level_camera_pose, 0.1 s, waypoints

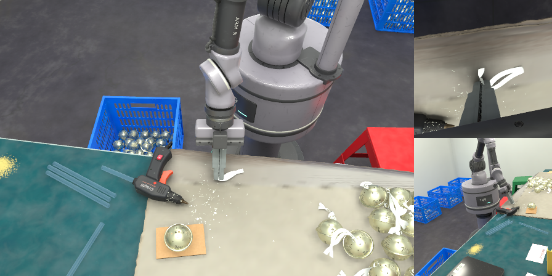R 28 728 411, 0 91 -41, 100 0 0, 1. Camera 744, 0 81 58, 100 0 0
R507682353500591459600500500001

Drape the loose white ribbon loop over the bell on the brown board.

R507677352500591459600500500005
